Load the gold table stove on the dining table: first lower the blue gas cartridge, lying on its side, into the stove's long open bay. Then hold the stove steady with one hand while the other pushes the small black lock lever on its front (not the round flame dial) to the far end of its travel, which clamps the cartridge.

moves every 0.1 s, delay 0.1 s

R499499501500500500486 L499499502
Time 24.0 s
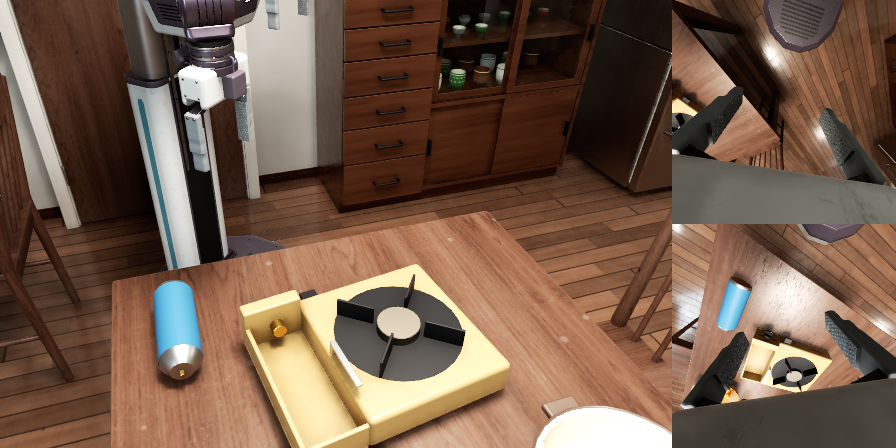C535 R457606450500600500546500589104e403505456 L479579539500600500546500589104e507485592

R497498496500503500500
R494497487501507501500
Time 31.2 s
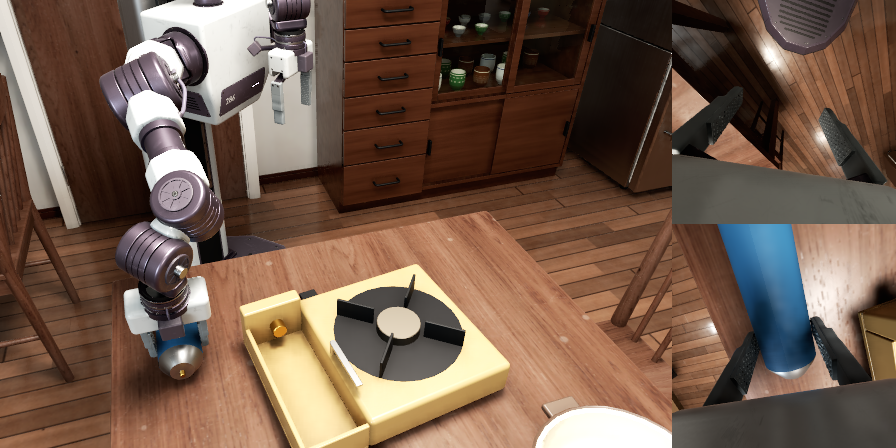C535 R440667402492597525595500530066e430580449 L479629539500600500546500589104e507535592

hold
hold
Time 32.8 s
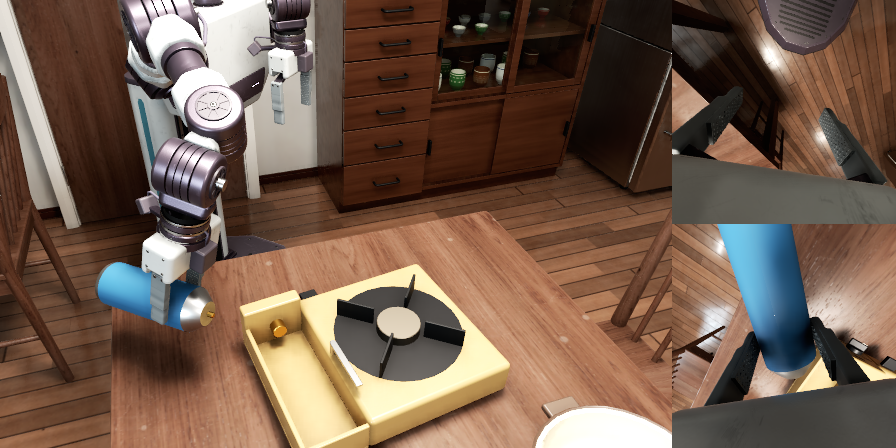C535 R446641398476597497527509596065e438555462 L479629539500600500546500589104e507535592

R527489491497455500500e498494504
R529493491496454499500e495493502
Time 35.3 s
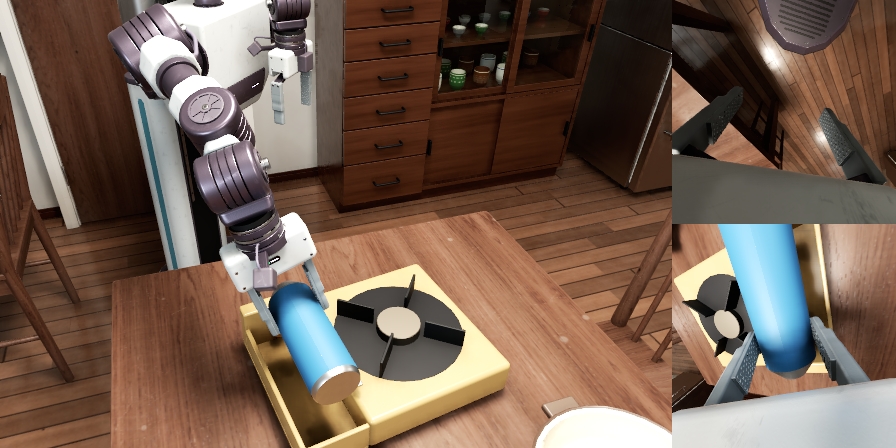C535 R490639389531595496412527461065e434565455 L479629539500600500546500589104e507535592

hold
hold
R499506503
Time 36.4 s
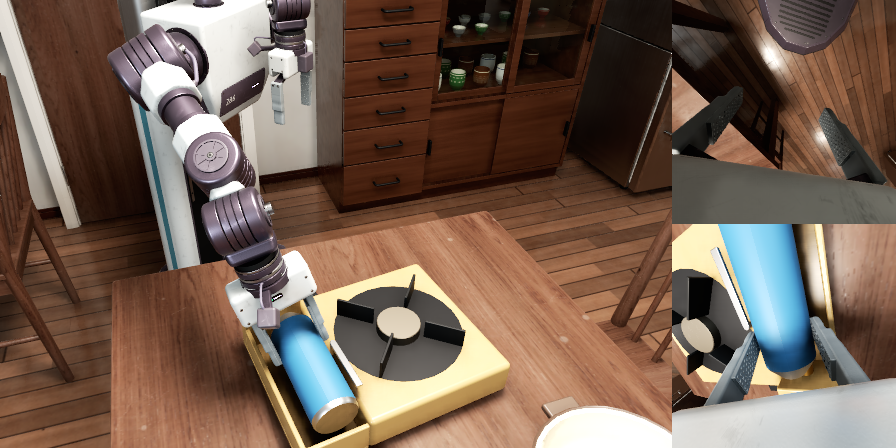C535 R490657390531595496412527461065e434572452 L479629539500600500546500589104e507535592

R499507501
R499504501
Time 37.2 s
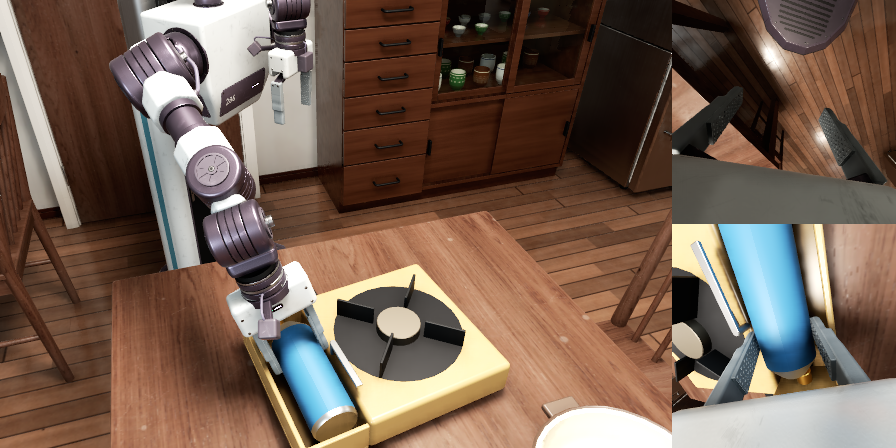C535 R490660390531595496412527461070e434574452 L479629539500600500546500589104e507535592

hold
R499497501 L500500499499499500460
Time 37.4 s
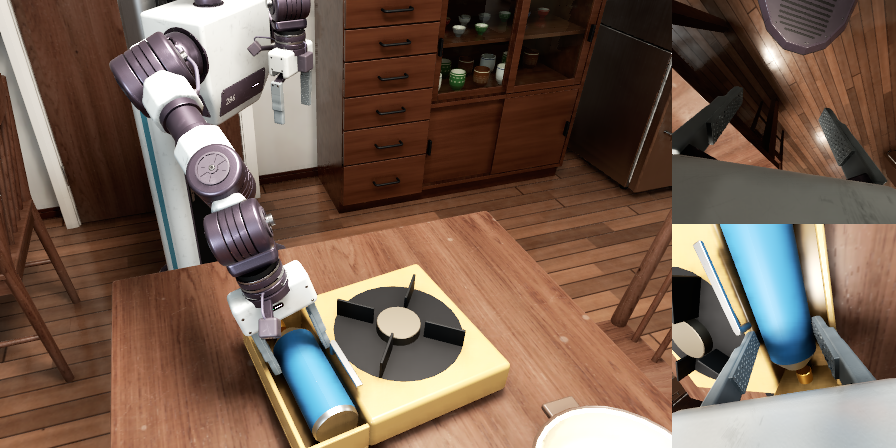C535 R490660390531595496412527461070e434574452 L479629539500600500546500589104e507535592

R499488501 L504503491498496502460
R499476503500500500460 L510506480496492505460
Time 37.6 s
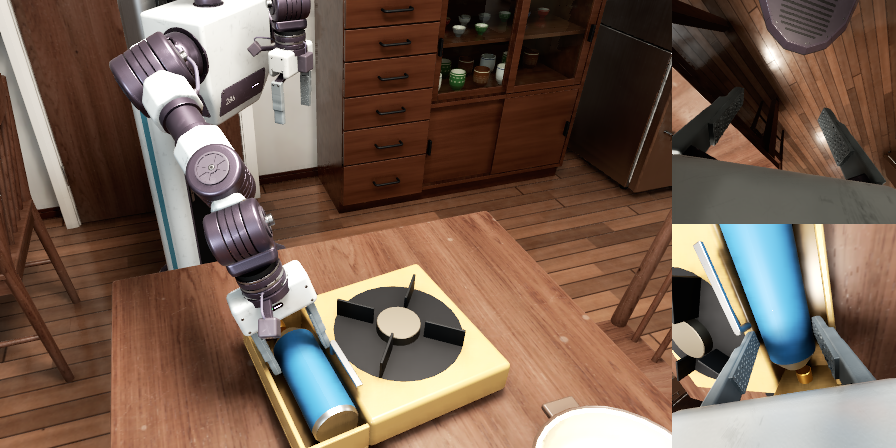C535 R490659390531595496412527461070e434573452 L479629538499600499544501590094e508536592

R500466512500500501460 L517510466493485510460
R500464524500500503460 L521513453489478514460
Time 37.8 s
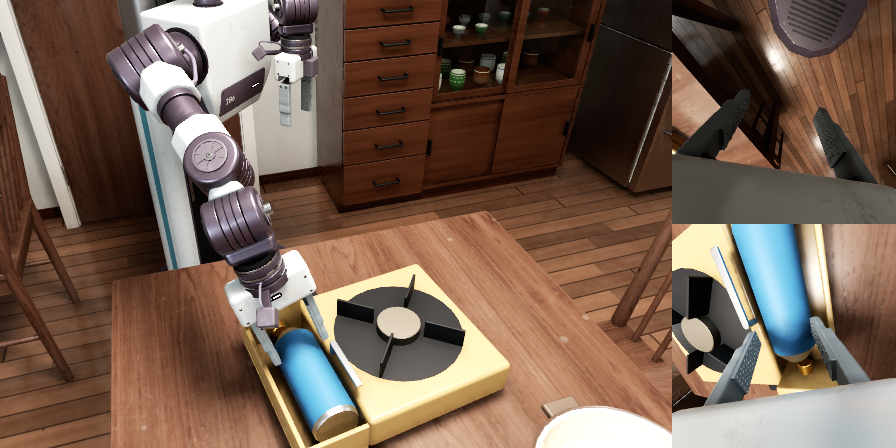C535 R490652392531595496412527461058e433568454 L482631531493600494535508593076e512540590

R502475538501499507460 L525514446486472517460
R502491549501499510460 L526514442485469519460
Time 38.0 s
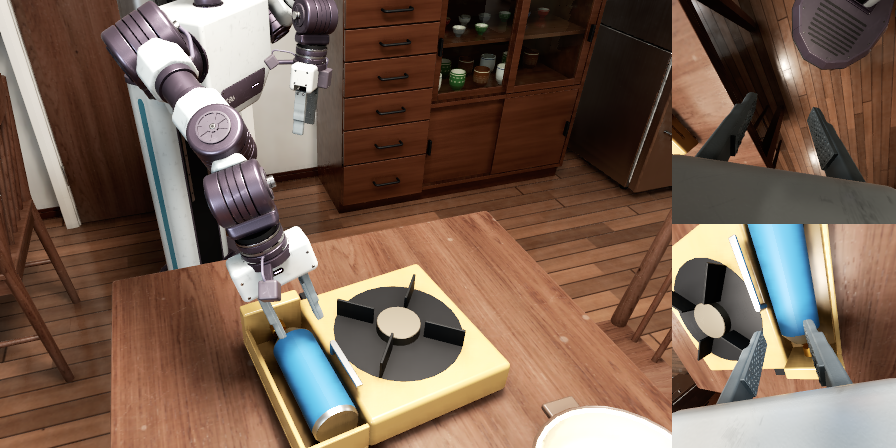C535 R490647396529596496411525461045e432564455 L486634522485598487521516596063e516544590

R501501554501498512460e511479516 L528514440484468520460
R501504554502498512500e511487511 L529513439484467520467
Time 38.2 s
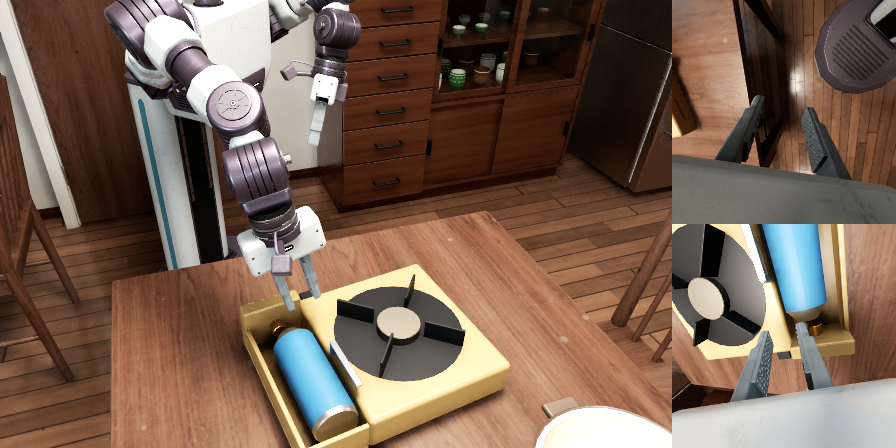C535 R491647409520598497410517460030e434555461 L493637507475592469490529595040e527558589

R500509549502498512500e514497507 L529512439484467520500
R499516542502498512500e519505504 L530511439483467520500
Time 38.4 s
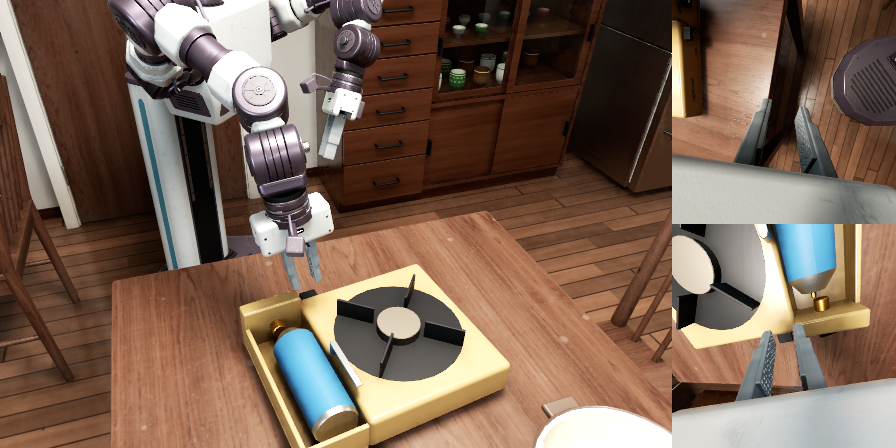C535 R491648419512599498409510459016e436553463 L499640494471584454464535586022e532569589

R498520527502499511500e521514500 L532511440483467520500
R499519512501499508500 L533510440483467520500
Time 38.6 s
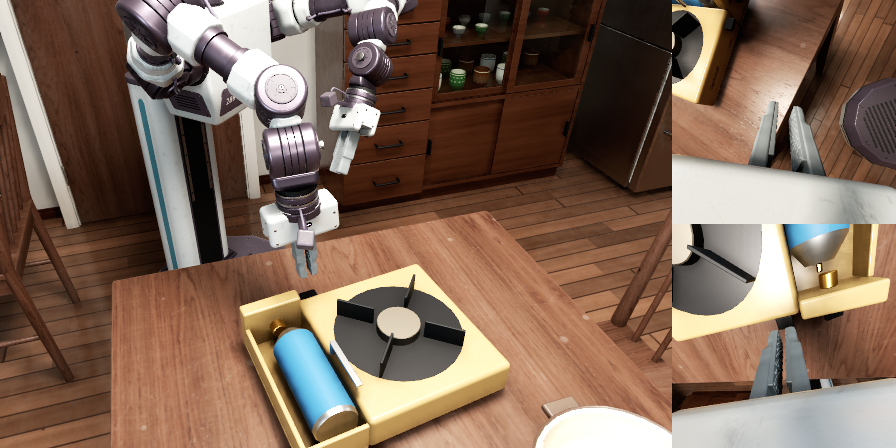C535 R491653425504600499409503458000e439555463 L506643482472574438440537571016e536580587

R498512503 L534510440484466520500
L534510442484467520500
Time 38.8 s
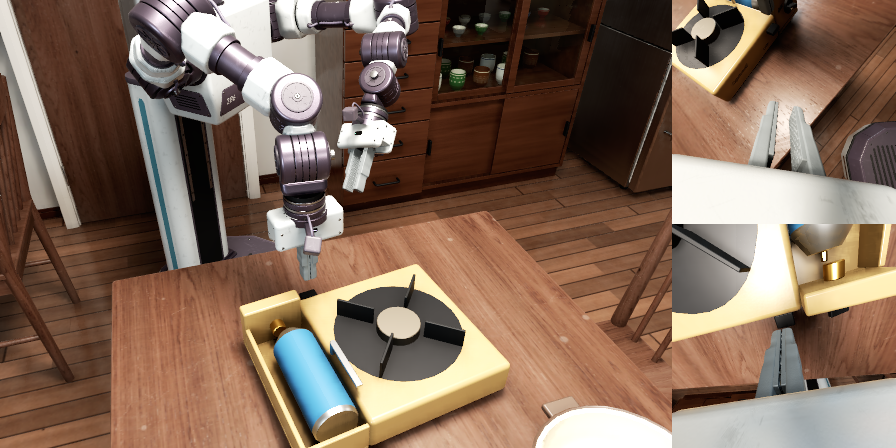C535 R491656426501600499409500458000e441556462 L511645473477566428425535557016e536586586

L536509443483467520500
L537510444483467520500
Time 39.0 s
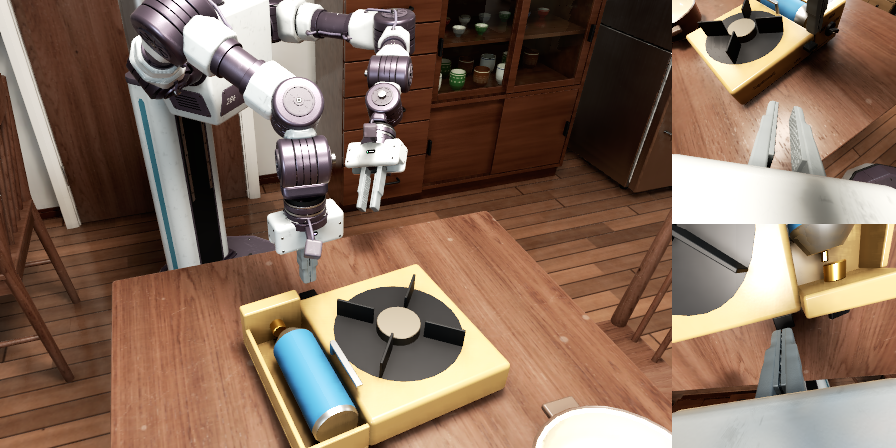C535 R490656426501600499409500458000e441557462 L520648457489552416407525528016e534602580

L536510446484468519500
L533509451486472517500
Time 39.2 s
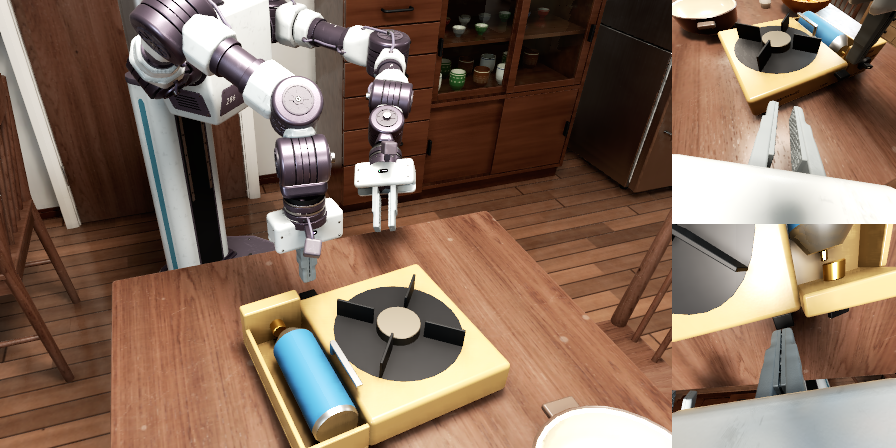C535 R491656426501600499409500458000e442557462 L528651446501543410401513505016e529612574

L526507463490479512500
L518503476493486507500
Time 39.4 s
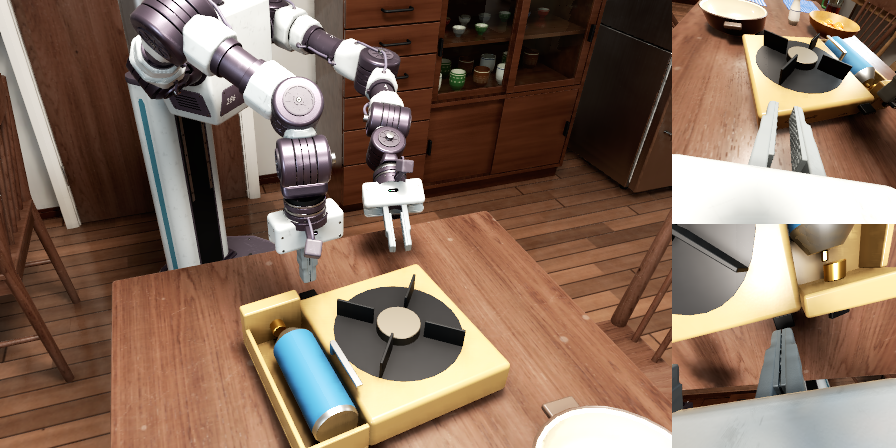C535 R491656426501600500409500458000e442557462 L533652439510538408400505491016e525616570

L509500489496492503500
hold
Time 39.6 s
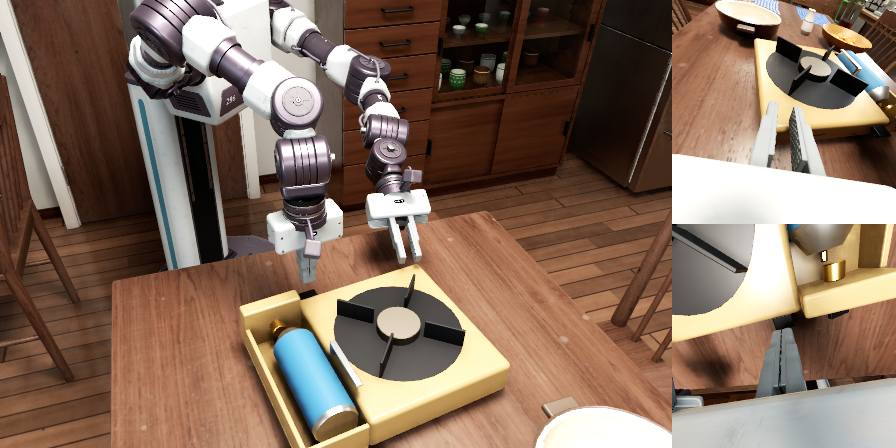C535 R490656426501600500409500458000e442557462 L536654434516535408402500483016e519619563

R500499502
L499497501499500500500
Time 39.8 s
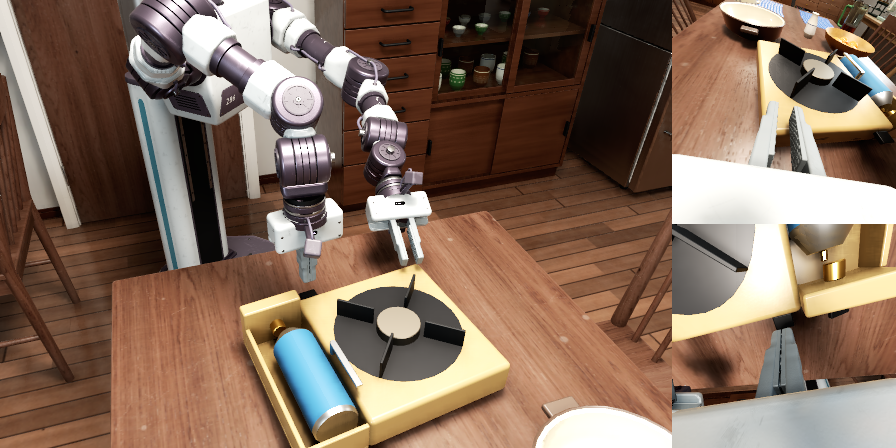C535 R491656426501600500409500458000e442557462 L536654434517534408402500482016e518620563

L499498501
hold
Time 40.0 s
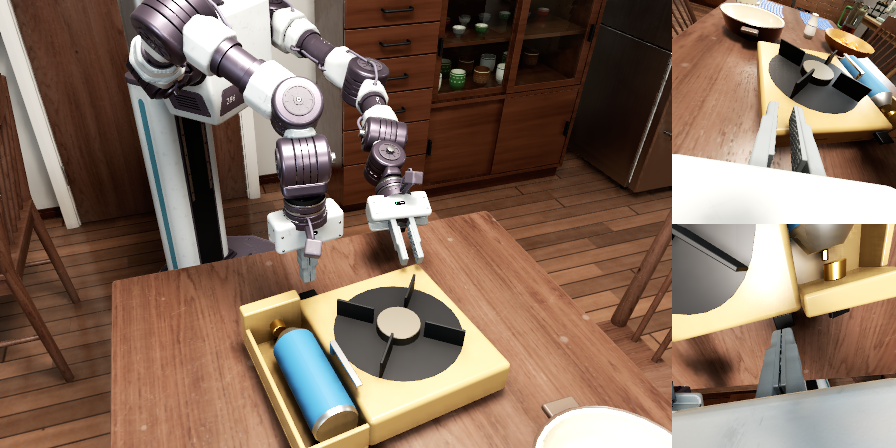C535 R491656426501600500409500458000e442557462 L536653434517534408402500482016e518620563

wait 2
L499497503
L499497504
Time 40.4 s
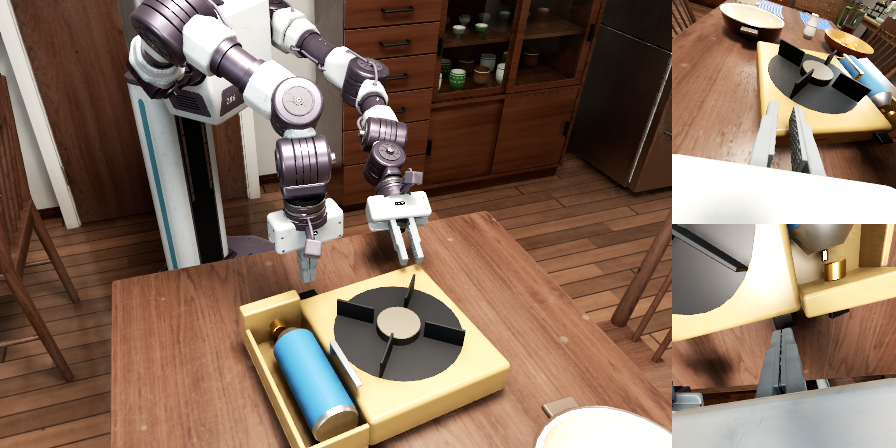C535 R491656426501600500409500458000e442557462 L536653434517534407402500482016e518620563

L499497503
hold
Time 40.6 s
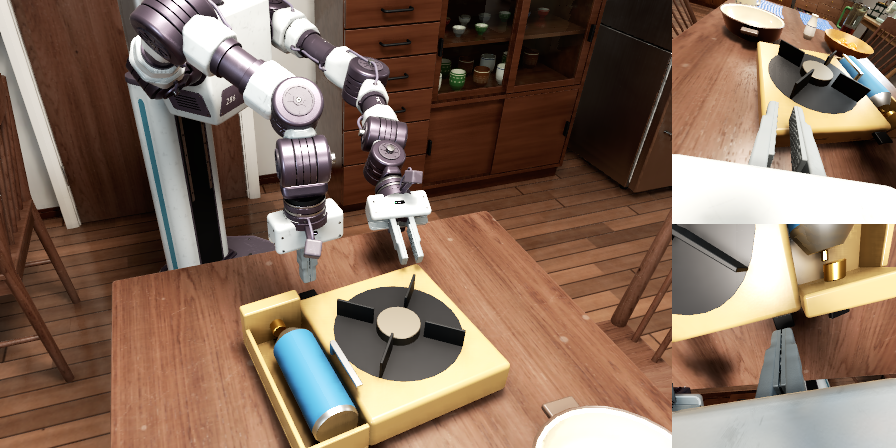C535 R491656426501600500409500458000e442557462 L536653434517534408402500482016e519620564

hold
hold
R499504501 L499502502
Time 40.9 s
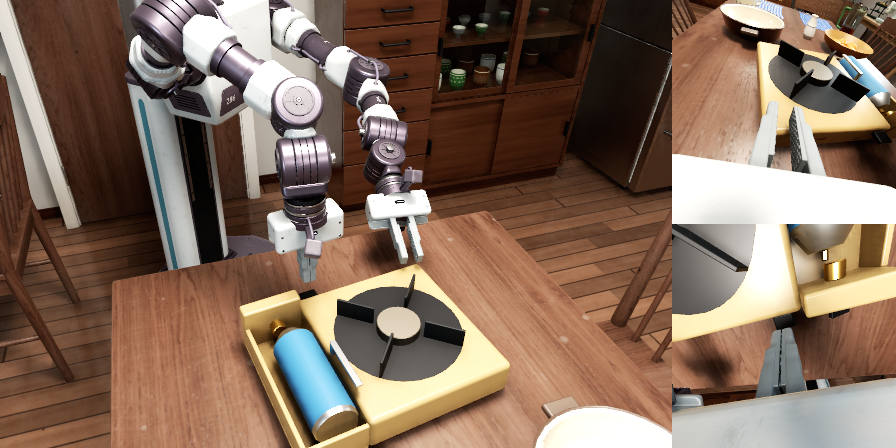C535 R491656426501600500409500458000e442557462 L536653434517534407402500482016e519620564

R499508502e505511495 L499505502
R499512502e504514493 L499507502
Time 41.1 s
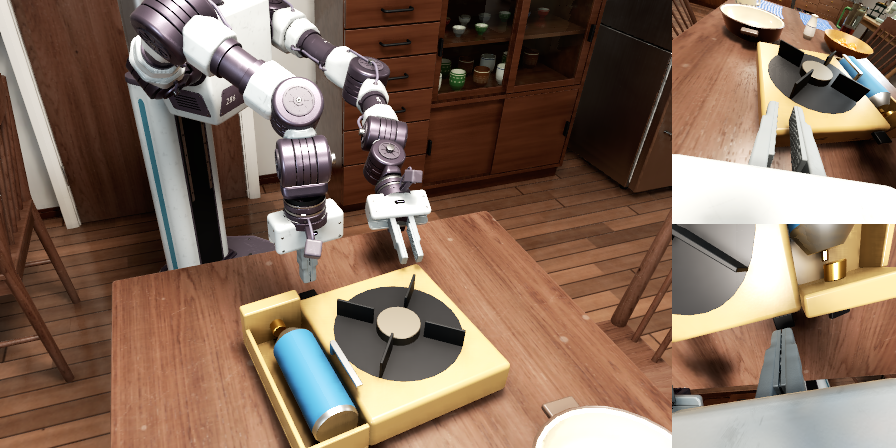C535 R490657426501600500409500458000e442558462 L536654435517534407402500482016e519620564

R500512501500500500500e504514494 L499506502
R499511501e505513495 L499505502
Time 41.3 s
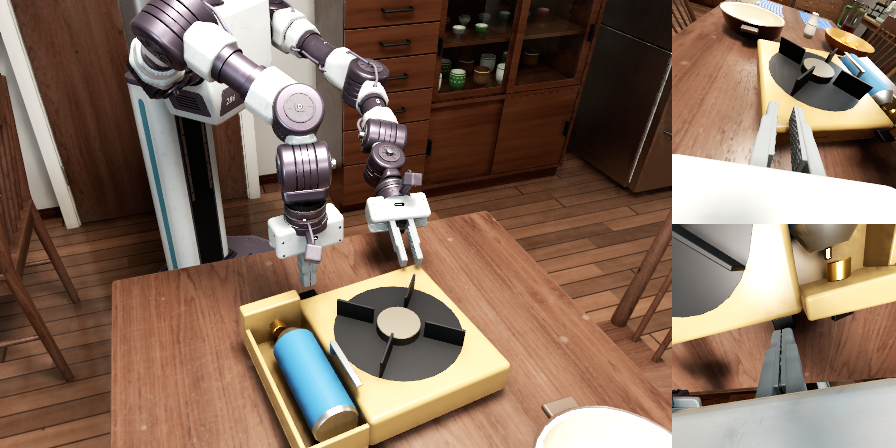C535 R491660426500600500409500458000e442560460 L536655434517534407402500482016e518621564

R499510501 L499504502
R499510501
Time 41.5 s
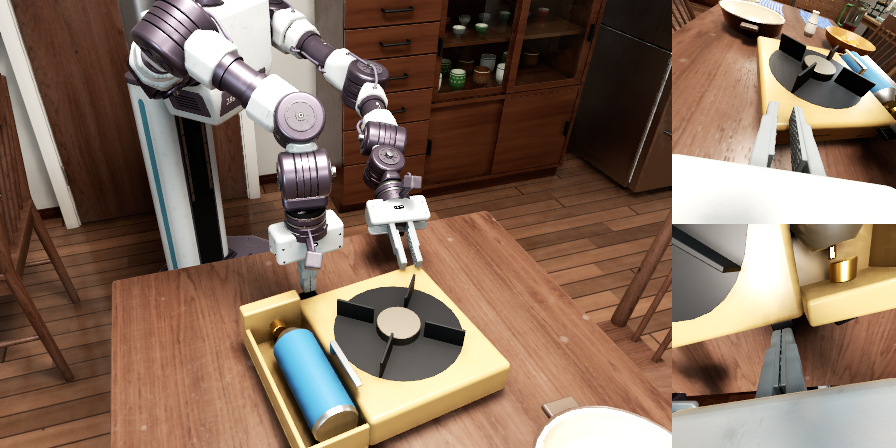C535 R491662426500600500409500458000e442562460 L536656434517534407402500482016e518622564

R500512501
R500512501
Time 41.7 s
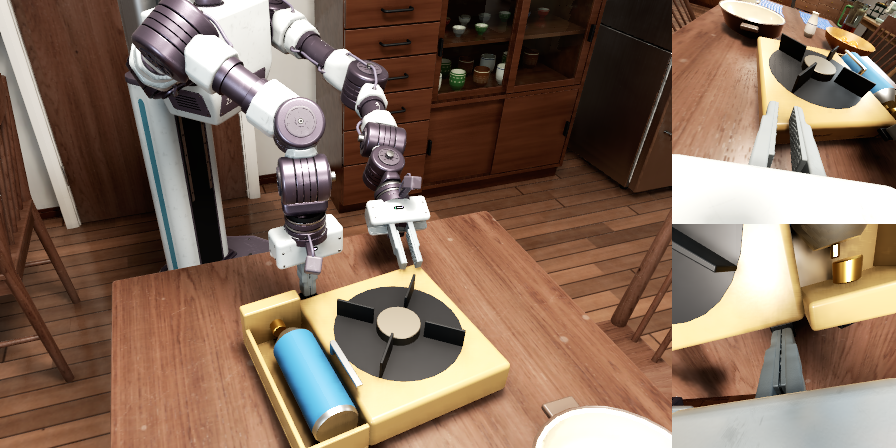C535 R490665426500600500409500458000e442563459 L536656434517533407402500482016e518622564

R500513501
R500511501
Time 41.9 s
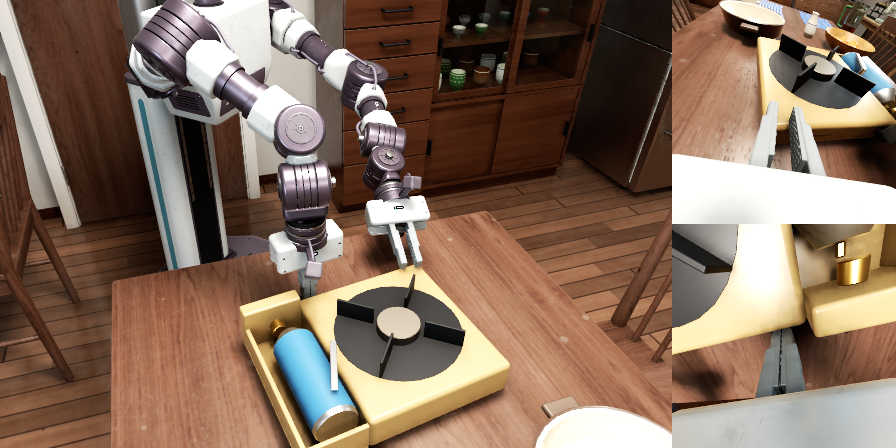C535 R490667426500600500409500458000e443565458 L536656434517533407402500482016e518622564

R500509501
R500507501
